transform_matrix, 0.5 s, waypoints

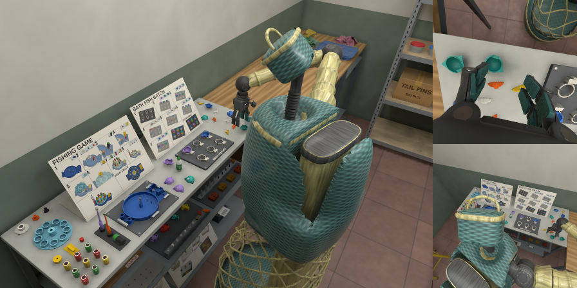R 558 -301 78, 0 1 -100, -11 99 1, 71. Camera -512 903 1137, 57 -55 -61, -67 -74 3
matrix: -0.994 -0.111 -0.001 0.558 -0.111 0.994 0.007 -0.301 0.000 0.007 -1.000 0.078; gripper: 0.071

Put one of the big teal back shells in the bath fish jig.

matrix: -0.996 -0.090 -0.001 0.547 -0.090 0.996 0.001 -0.334 0.001 0.001 -1.000 0.065
